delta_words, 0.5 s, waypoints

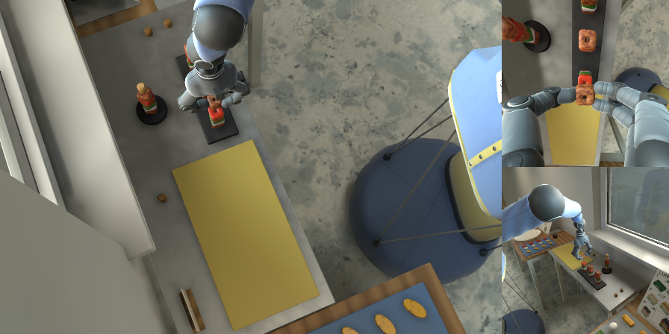R -82 1194 505, -1 100 1, 93 0 36, 24, tips 0 -25 158, 15 22 160, -15 22 160. Base. Camera 1342, 0 96 28, 100 0 0

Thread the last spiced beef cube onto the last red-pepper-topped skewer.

R down 42 ccw 1 close 14t500504499i500497499m500496498 B500500500
